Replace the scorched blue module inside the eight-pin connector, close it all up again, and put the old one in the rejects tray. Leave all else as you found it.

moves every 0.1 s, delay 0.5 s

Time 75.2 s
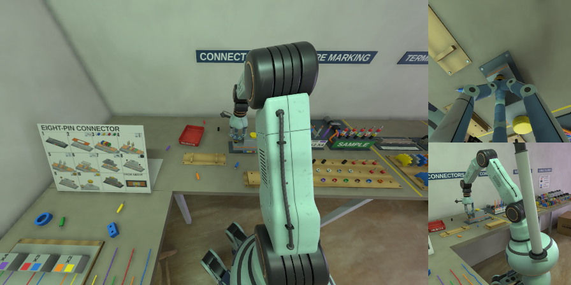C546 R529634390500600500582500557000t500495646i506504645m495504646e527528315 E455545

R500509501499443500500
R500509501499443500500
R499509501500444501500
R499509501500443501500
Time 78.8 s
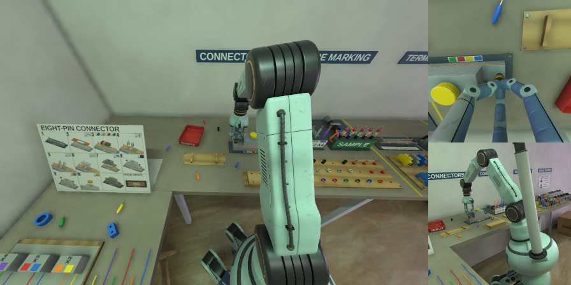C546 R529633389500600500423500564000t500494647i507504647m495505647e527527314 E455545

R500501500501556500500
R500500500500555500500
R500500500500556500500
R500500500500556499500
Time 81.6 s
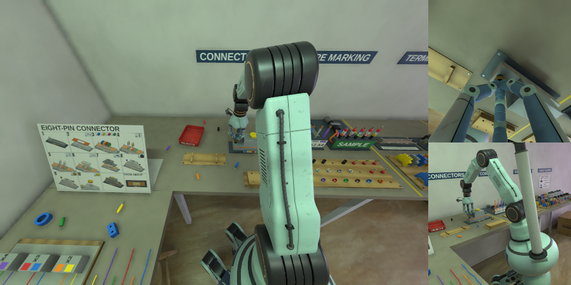C546 R529634389500600500596500529000t500495646i506504646m495504646e527528315 E455545

R500508501499444500500
R500508501499443500500
R500508501500442500500
R500508501500443500500
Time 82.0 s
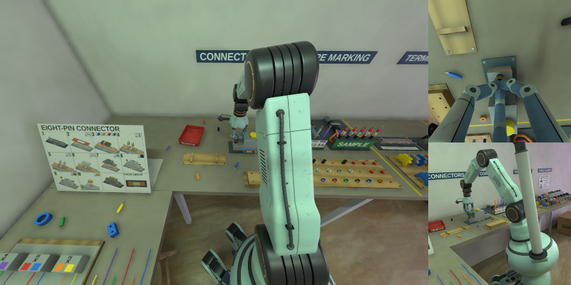C546 R529634389500600500553500585000t500495646i506504646m496504646e527528315 E455545

R499508501499443500500
R499508501499443500500
R499508501499443501500
R499508501499443501500
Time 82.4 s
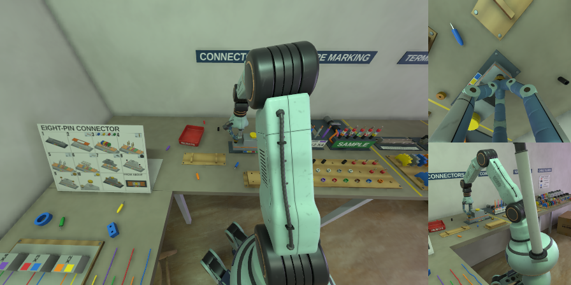C546 R529634389500600500462500593000t500495646i506504646m496504646e527528315 E455545

R499508501499443500500
R499508500500443500500
R499508500499443501500
R499508500499443501500
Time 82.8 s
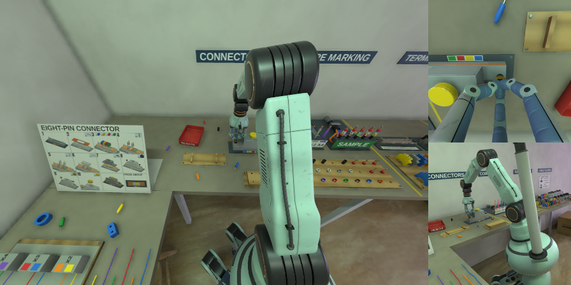C546 R529634389501600500410500544000t500495646i506504646m496504646e527528315 E455545

R499508500499443500500
R499508499499446500500
R499508499499466500500
hold
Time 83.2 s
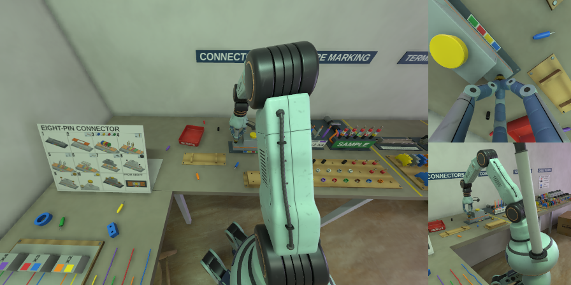C546 R529634390501600501407501463000t500495646i506504646m496504646e527528315 E455545

R499508499499497500500
hold
R499507499t500521487i475486481m525484480
R499502499t500519488i477487483m523485482
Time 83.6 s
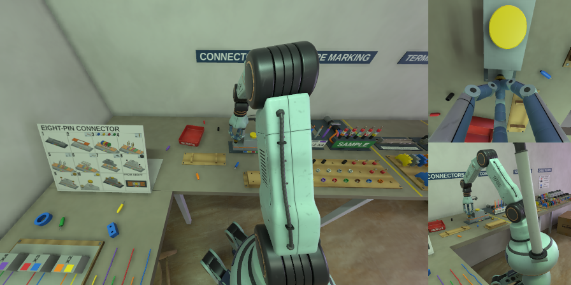C546 R529634390500600501463501407000t500495646i506504646m496504646e527528315 E455545

R500496499499502500500t500518490i479487485m522486484
R500495499500514500500t500509493i487492490m513491489
R500496500500526500500t500493498i503501497m496500497
R500499500500520500500t500482500i514508500m484507500
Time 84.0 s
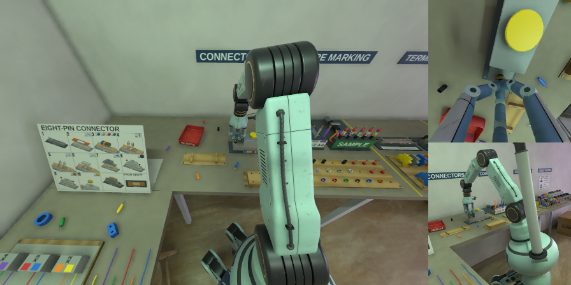C546 R529634390500600501473501404000t500495646i506504646m496504646e527528315 E455545

R500501500t500482501i515509501m484509501
R500505500
R500509500
R500511500
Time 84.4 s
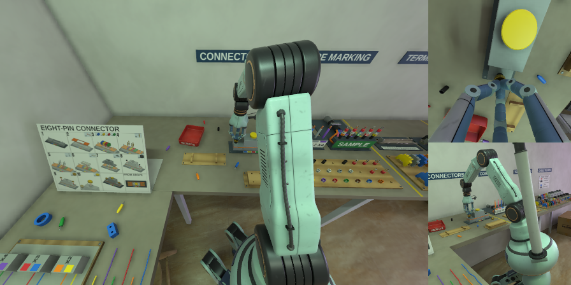C546 R529633389500600500464500407000t500495647i506504646m495504647e527527313 E455545

R500510500t500506500i496498500m504497500
R500506500t500506500i496498500
Ri496498500
Rt500505500i496498500m505497500
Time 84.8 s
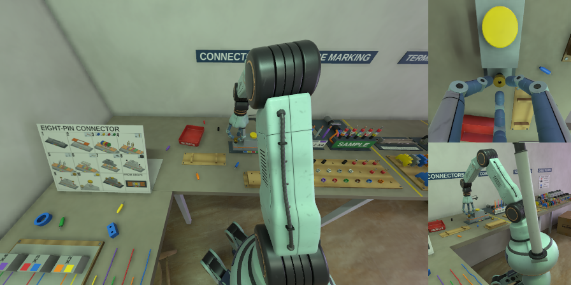C546 R529633389500600500448500414029t500477647i520511646m481511646e527527314 E455545

Rt500501500i496498500m501500500
Rt500501499i499500500m501499499
Rt500506497i494496497m507495496
Rt500511495i488493494m513492493
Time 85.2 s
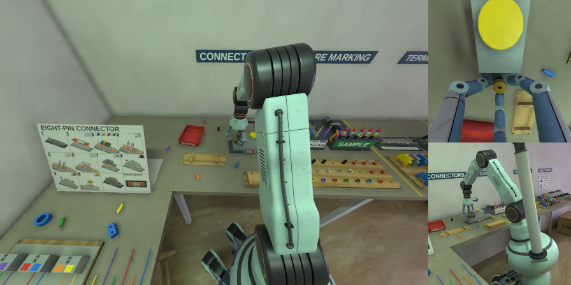C546 R529637389500600500449500414027t500479647i519511646m482511647e527529315 E455545

hold
R500497500i489494494
R500493500
R500491500
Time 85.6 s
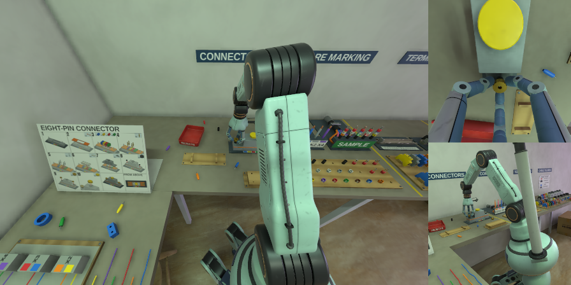C546 R529637389500600500449500414024t500481647i517510647m483510647e527529315 E455545

R500492500
R500495500
hold
hold
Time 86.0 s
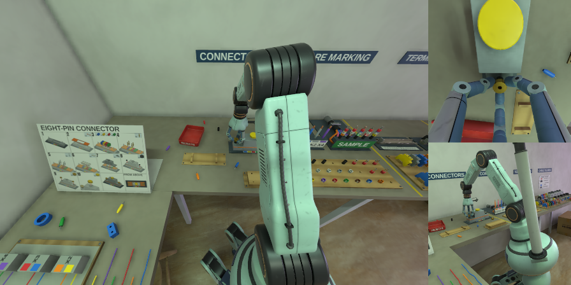C546 R529637389500600500449500414021t500482646i516509646m484509646e527528315 E455545

hold
R496493500500507500500
R490487499500516500500
R481489499500530500500
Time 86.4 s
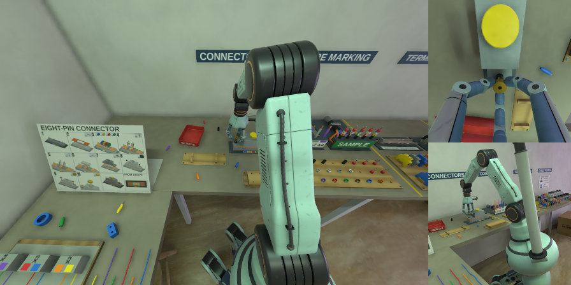C546 R529633389500600500449500414021t500482646i516509646m484509646e527527314 E455545

R473495498500543500500
R469499498500550500500t500511496i488494494m512491494
R469501498500551500500t500512495i486493493m514490493
R472506498500548500500t500513494i484492492m516490492
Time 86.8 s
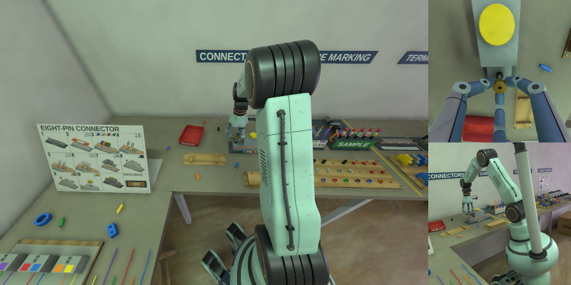C546 R528631389500600500442500418021t500482646i516509646m484509646e527527313 E455545

R476514498500542500500m516490491
R485523499500526500500
R494529500500510500500
R499531500
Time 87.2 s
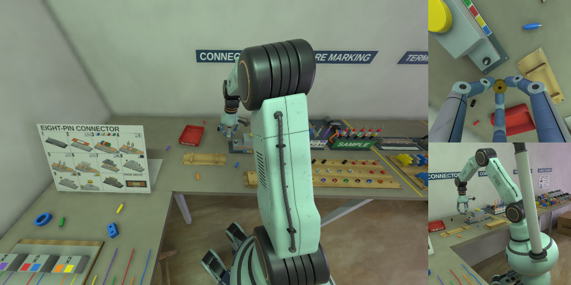C546 R516629388500600500405500469020t500482647i516509646m484509646e524527312 E455545

R501529500
R501521500
R500514499
R500509500
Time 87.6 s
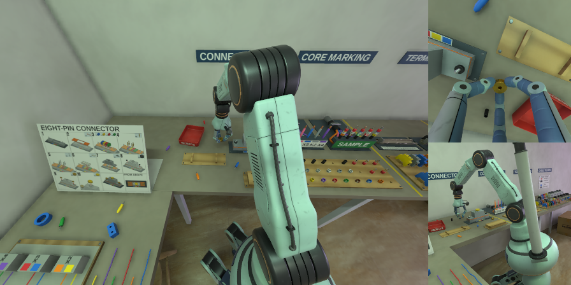C546 R508637388501600500402501519020t500483646i516509646m484509647e520529314 E455545

R500507500
R500504500
R500502500t500510496i488493494m512492494
Rt500503498i496498498m504497498
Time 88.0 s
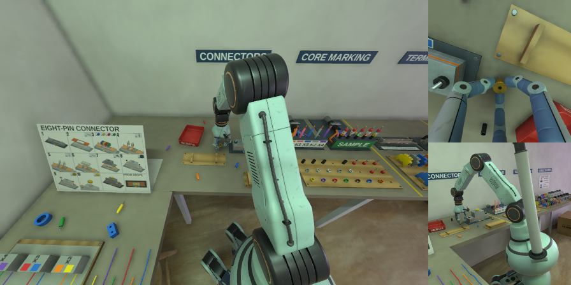C546 R508648387500600500402500519020t500483646i516509646m484509647e519534319 E455545

Rt500499500i501501500m499501500
Rt500497500i503502500m497502500
Rt500495500i504503500m496502500
Rt500494500i505503500m495503500
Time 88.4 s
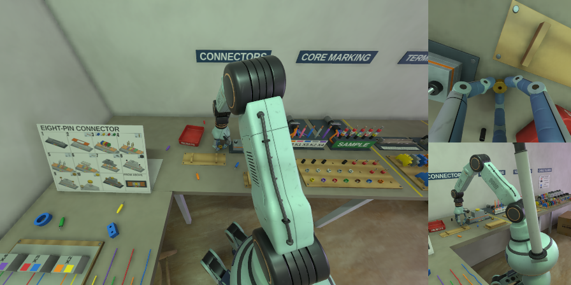C546 R508650387500600500402500519020t500483646i516509646m484509646e518534320 E455545

Ri503502500m496502500
Rt500498500
Rm499500500
hold
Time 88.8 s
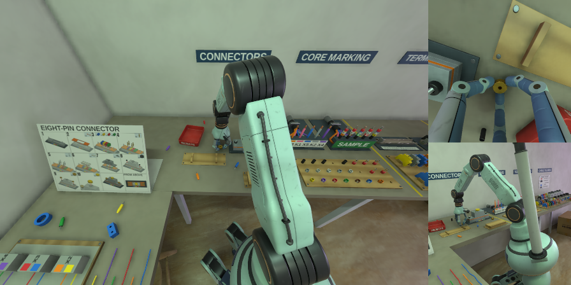C546 R508650388500600500402500519025t500480647i518511646m482511647e518534320 E455545

hold
R500489500
R500477500
R500466500
R501458500500501500500
R504455500500504500500
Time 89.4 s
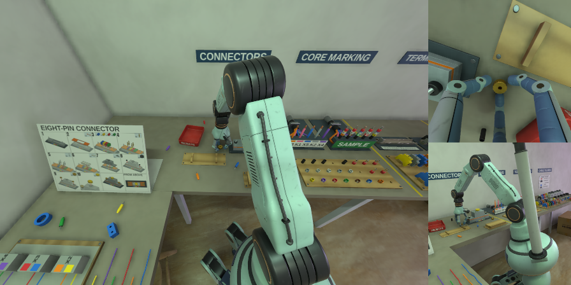C546 R508651388500600500402500519034t500475647i522513646m478512647e518534320 E455545

R510458501500509500500t500494500i505503500m495503500
R527472503500525500500t500482500i516509500m484509500
R545486505500541500500t500471500i525514500m475515500
R555495506500550500500t500476500i522512500m478513500
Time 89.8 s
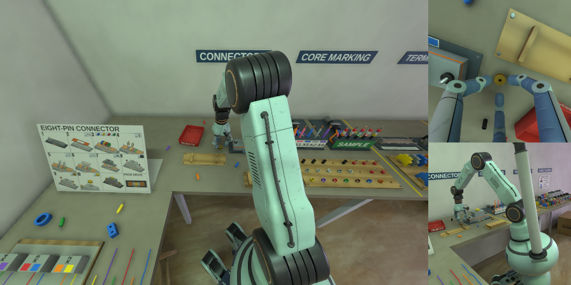C546 R508639388500600500402500519034t500475647i522513646m478512647e520529314 E455545

R557498506500553500500
R556500505500552500500
R552500505500549499500i502501500
R542501504499539499500
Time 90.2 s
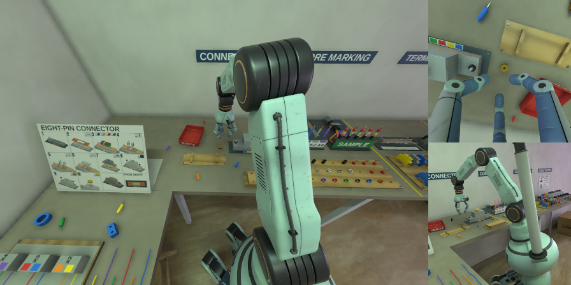C546 R513625388500600500407500537046t500468647i527516646m474515647e523526310 E455545

R529501503500528499500
R515500502500514499500
R504500500500504500500
hold
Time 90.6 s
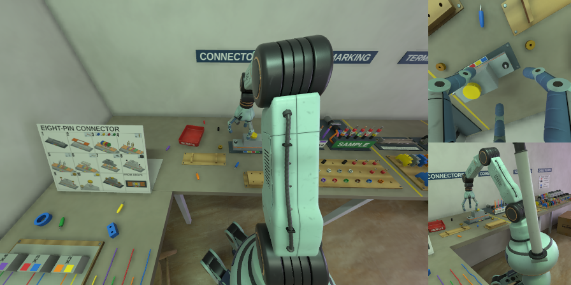C546 R537623391499600500459499591094t500445647i548527646m452527647e530525312 E455545

hold
R500508500
R501517500500501500500
R501521500
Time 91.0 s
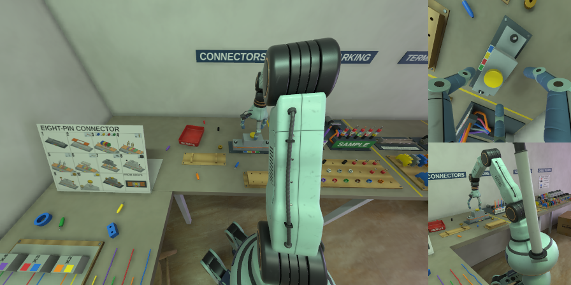C546 R551624392500600500502500600095t500445647i548528646m452528647e535527314 E455545

R500521500
R499518500
R500513500
R500507500
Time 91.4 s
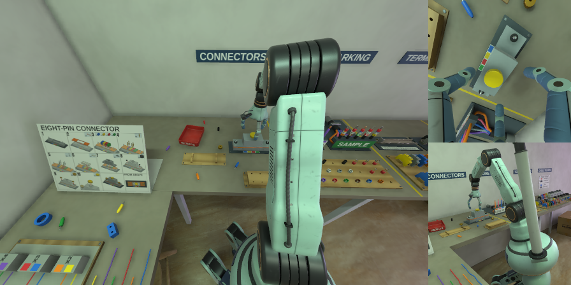C546 R551626392500600500502500600095t500445647i548528646m452528647e535528315 E455545

hold
hold
Rt500506500i495497500m505497500
Rt500512500i489494500m510494500
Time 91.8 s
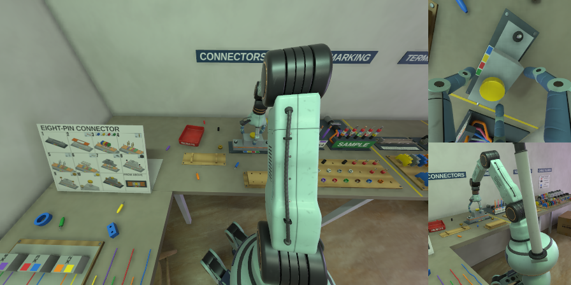C546 R551634392500600500503500600095t500445647i548528646m452528647e535529318 E455545

Rm510494500
Rt500511500i489494500m510494500
Rt500502500i497499500m503498500
Rt500512497i486491497m514491497
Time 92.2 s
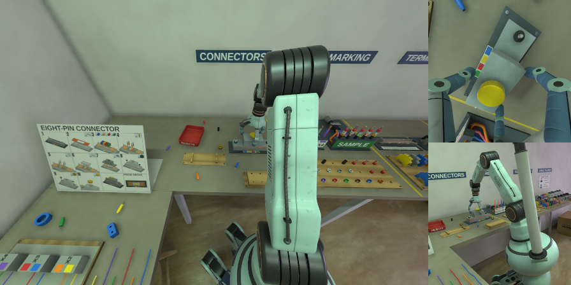C546 R551635392500600500503500600095t500445647i548528646m452528647e536530318 E455545

Rt500524493i475484491m526484491
Rt500529491i471480487m530480487
Rt500529491i479481490m522481490
Rt500533490i484478491m515478491
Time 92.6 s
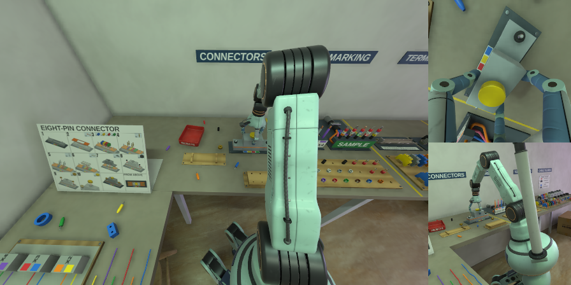C546 R551635392500600500503500600073t500454647i537523647m462523647e536530318 E455545

Rt500531491i491479494m508479494
Rt500529492i495480496m504480496
Rt500527493i498480496m501481497
R500498500t500525494i501481497m499481498
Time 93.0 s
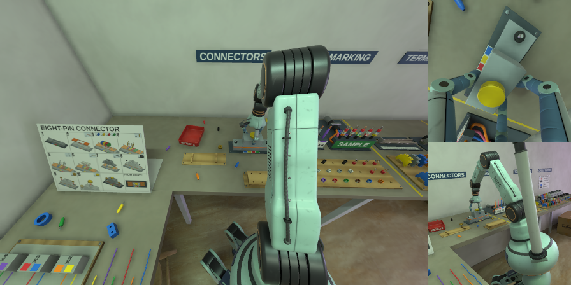C546 R551636392500600500503500600054t500455646i522520643m478520643e536530318 E455545

R500492500i491487495m509488495
R500486500t500525494i491489495m509489495
R500481500t500526494i490488495m510488495
R500478501t500525494i491487495m508487495
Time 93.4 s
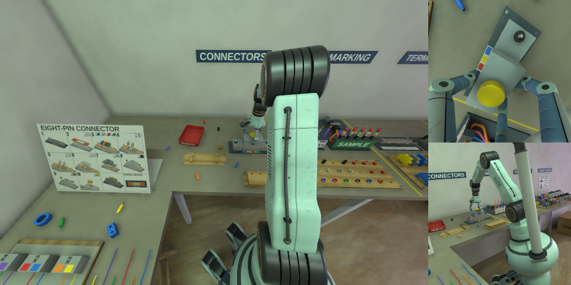C546 R551636392500600500503500600054t500454647i522520644m478520644e536530318 E455545

R500477504t500524495i492487496m507487496
R500478511t500523495i493487496m506487496
R501484528t500522495i494487497m505487497
R501493544m504488497
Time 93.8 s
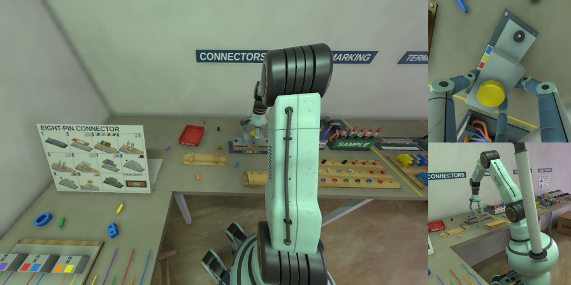C546 R551631392500600500503500600054t500454647i521520644m479520644e535528316 E455545

R501499552i495488497
R501502551t500521496
R501510540i496488497m503488497
R500520527501499500500
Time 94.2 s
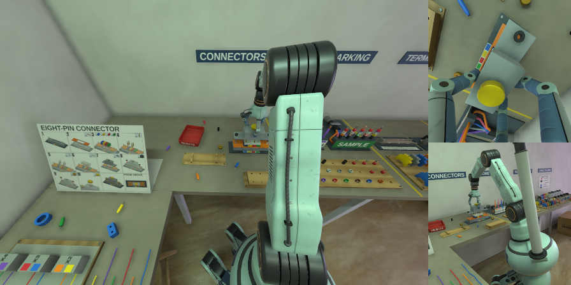C546 R551622396500600500503500600054t500454647i521520644m479520644e535528316 E455545

R500526514
R500529505
R500528500i495489497m505490498
R500526499
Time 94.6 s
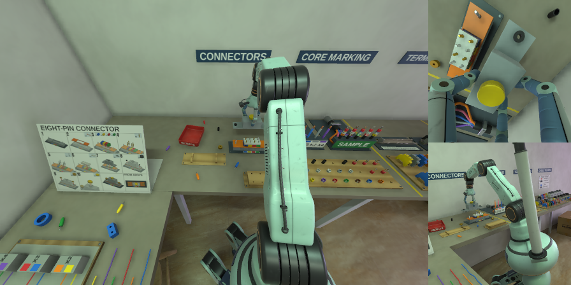C546 R552624418500600499503501600054t500454647i522520644m478520644e540545334 E455545

R500519500
R500511500
R500507500t500520496i496490497m504490497
R500506499t500519497i497490498m503490498
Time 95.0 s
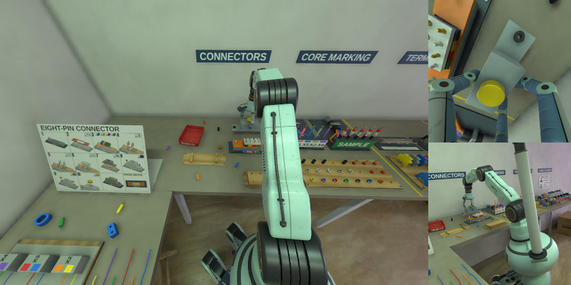C546 R551635422500600500502500600054t500454647i522520644m478520644e540551338 E455545

R500504499i498490498m502490498
R500502500t500518496i497492498m502492498
Rt500512498i504495500m496495500
Rt500500499i516502502m484502502
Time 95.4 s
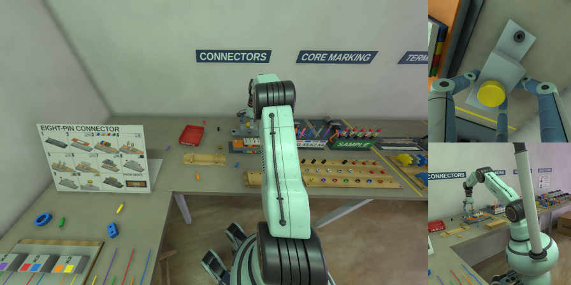C546 R552642422500600500502500600054t500454647i521521644m478521644e540553340 E455545

Rt500491499i524507502m476507502
Rt500490500i525507502m476507502
Rt500491500i518506500m482506500
Rt500496500i507502500m493502500
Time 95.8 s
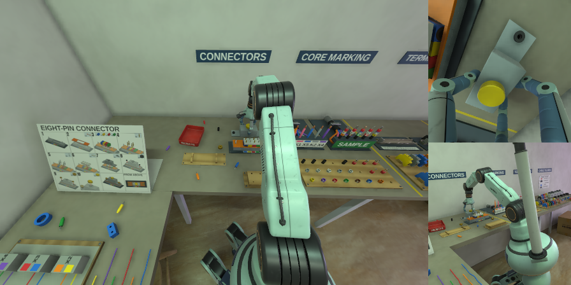C546 R552644422500600500502500600055t500454647i522521644m478521644e540554341 E455545

Rt500499500i501500500m499500500
Rt500501500
hold
hold
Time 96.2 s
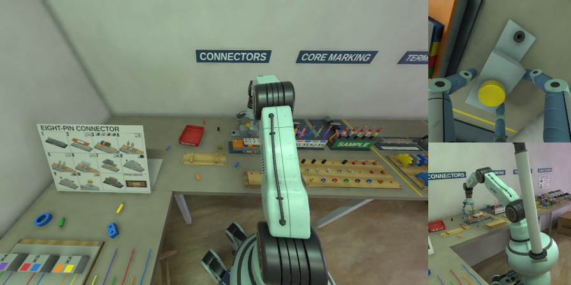C546 R552644422500600500502500600090t500446647i545527647m455527647e540554341 E455545

R500490500
R500479500
R500468500
R500461499
R500460493
R499464483t500505500i495497500m505497500
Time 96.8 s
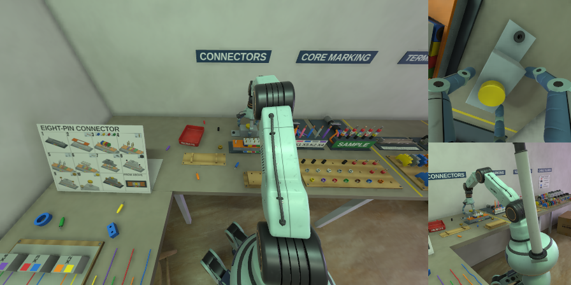C546 R552644422500600500502500600096t500445647i548528647m451528647e540554341 E455545

R499477467t500511500i490494500m510494500
R499490453
R498498448t500504500i496498500m504498500
R498502449t500502500i497498500m503498500
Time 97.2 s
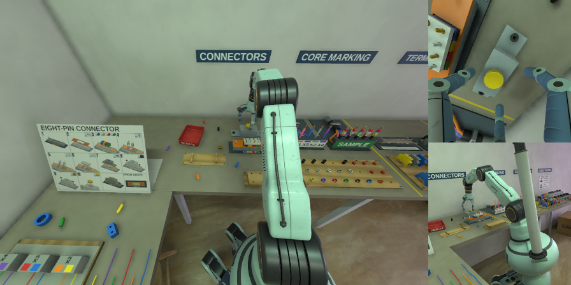C546 R551631422500600500502500600096t500445647i548528647m451528647e540550338 E455545

R499510461t500510498i487492497m513492497
R500519475t500505499i494496499m506496499
R500523489t500499500i501501500m499501500
R500521497
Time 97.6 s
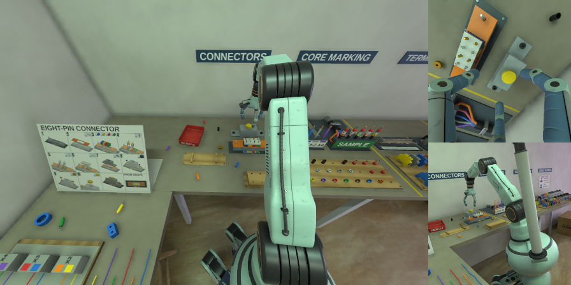C546 R551621409500600501502499600078t500453647i541524647m459524647e538536326 E455545

R500514500
hold
hold
hold
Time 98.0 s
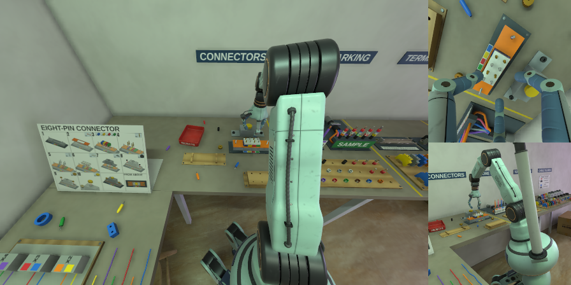C546 R551625392500600501502499600059t500461645i532518645m468518645e535527314 E455545

R500505500
R500511500
R500515500
R500515500
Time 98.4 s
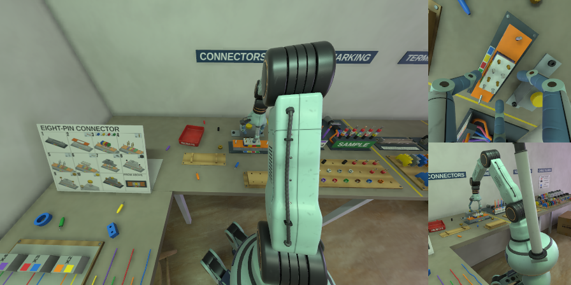C546 R551631391500600500502500600071t500456646i537522646m462522646e535528316 E455545

R500512500
R500508500
R500504500
hold
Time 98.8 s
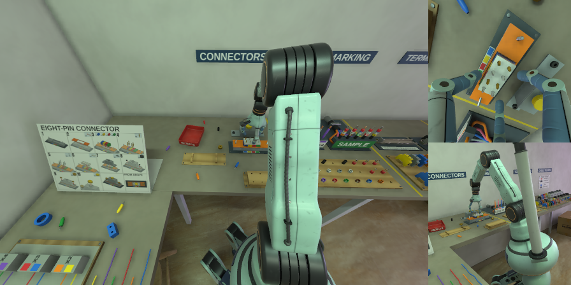C546 R551634391500600500502500600071t500456646i538522646m462522646e535529317 E455545

hold
R500500500t500512500i490494500m510494500
hold
Rt500512500i490494500m510494500
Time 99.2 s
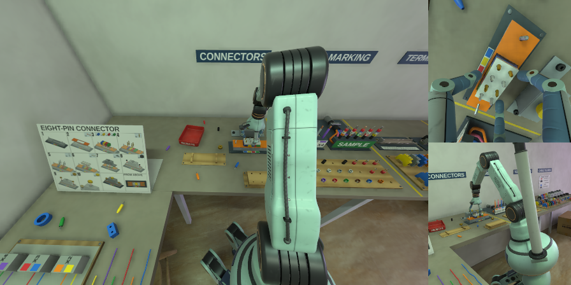C546 R551639391500600500502500600071t500456646i538522646m462522646e535530319 E455545

Rt500501500i500499500m501499500
Rt500504498i497497498m504497498
Rt500508497i493494497m507494497
Rt500509497i491493497m508493497
Rt500511497i491493497m508492497
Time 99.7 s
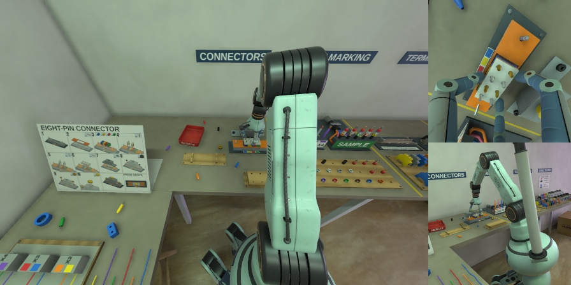C546 R551639391500600500502500600056t500464647i531518647m469518647e535530319 E455545

Ri493493498
hold
Rt500510498i495493498m506493498
R500496500
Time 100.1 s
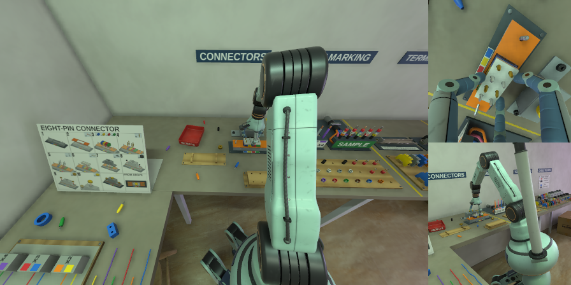C546 R551639391500600500502500600053t500464646i529518646m471518646e535530319 E455545

R500489500i496492498m505492498
R500484500
R500481500
R500481491i492495497m508494497
R499485476
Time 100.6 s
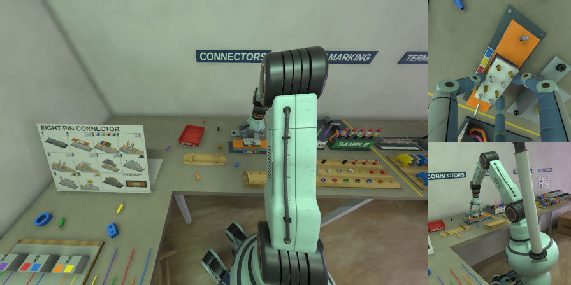C546 R551639391500600500502500600051t500464646i527517646m473517646e535530319 E455545

R499491462
R499496453i495493498m505494498
R499505456
R499516467
